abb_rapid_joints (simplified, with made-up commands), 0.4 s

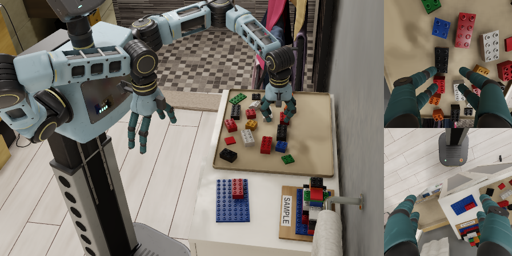R joints 157 29 -124 117 -36 76 153, 338 -84 285, 0 0 -100, 0 100 0, 112, tips 19 -66 131, 19 66 131, -19 66 131, -19 -66 131. L joints 98 66 -107 96 -89 82 -126, 482 364 71, -1 3 -100, -91 -42 0, 39, tips 18 28 131, 19 -28 131, -19 -27 131, -19 27 131. Torso joints 796. Base. Camera 984 -759 1062, -47 61 -64, 83 55 -8
T_ROB_R: MoveAbsJ [156.6,28.5,-123.7,116.7,-36.2,76.4,153.2], v10, fine, tool0;
T_ROB_R: g_MoveTo 111.7;
T_ROB_R: Set_thumb [18.6,-65.8,131.2];
T_ROB_R: Set_index [18.6,65.7,131.2];
T_ROB_R: Set_middle [-18.6,65.7,131.2];
T_ROB_R: Set_ring [-18.6,-65.7,131.2];
T_ROB_L: MoveAbsJ [98.3,66.2,-106.7,95.8,-88.9,81.9,-126.0], v10, fine, tool0;
T_ROB_L: g_MoveTo 39.1;
T_ROB_L: Set_thumb [18.1,27.6,131.1];
T_ROB_L: Set_index [18.6,-27.7,130.6];
T_ROB_L: Set_middle [-18.6,-27.3,130.6];
T_ROB_L: Set_ring [-18.6,27.5,131.1];
Set_torso [796.5];
Set_base [0.0,0.0,0.0];

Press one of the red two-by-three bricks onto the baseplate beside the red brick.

T_ROB_R: MoveAbsJ [156.6,28.5,-123.8,116.7,-36.2,76.5,153.1], v10, fine, tool0;
T_ROB_L: MoveAbsJ [95.6,70.8,-106.4,89.1,-88.4,79.2,-138.1], v150, fine, tool0;
T_ROB_L: g_MoveTo 39.4;
T_ROB_L: Set_index [18.6,-28.1,130.7];
T_ROB_L: Set_middle [-18.6,-27.6,130.7];
T_ROB_L: Set_ring [-18.6,28.1,130.8];
Set_base [0.0,-0.1,0.0];
